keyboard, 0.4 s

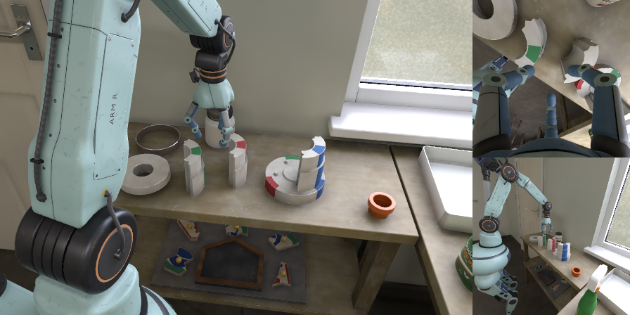R -42 524 751, 0 100 0, 100 0 7, 61, tips 0 -38 147, 33 19 146, -34 20 146. Base. Camera 693, 2 62 78, 100 -3 0

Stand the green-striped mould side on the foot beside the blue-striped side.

> a40 f24 w4 q3 x1
